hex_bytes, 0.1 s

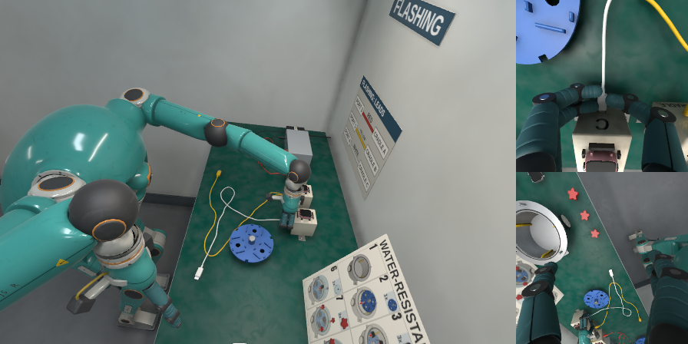R -156 491 207, -1 100 0, -89 0 46, 126, tips 0 -75 146, 12 74 147, -12 74 147. L 169 739 595, -2 100 -1, 6 1 100, 5, tips 0 13 129, 12 -8 130, -12 -11 130. Base. Camera 769, 7 65 75, 99 -10 0

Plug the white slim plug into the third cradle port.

8008008008008008000008008008008008008008008008008268007FC800800800FFF800800800800800800800800800800800800
